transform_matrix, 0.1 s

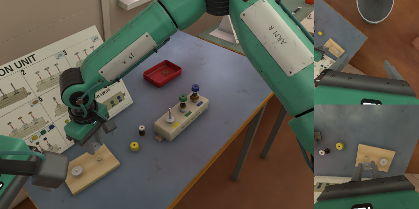R 612 -328 81, 1 1 -100, 26 97 1, 27. L 537 -39 306, 0 0 -100, 0 100 0, 110. Base. Camera 326 34 636, 20 -70 -69, -97 -24 -3
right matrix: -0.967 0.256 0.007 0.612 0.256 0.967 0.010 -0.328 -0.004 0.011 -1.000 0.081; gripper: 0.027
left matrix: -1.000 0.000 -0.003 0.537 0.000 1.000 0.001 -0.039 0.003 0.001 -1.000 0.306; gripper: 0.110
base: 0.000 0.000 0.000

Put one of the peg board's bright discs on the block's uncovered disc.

right matrix: -0.969 0.248 0.009 0.602 0.248 0.969 0.004 -0.339 -0.007 0.006 -1.000 0.123; gripper: 0.019
left matrix: -1.000 0.000 -0.001 0.537 0.000 1.000 0.002 -0.040 0.001 0.002 -1.000 0.306
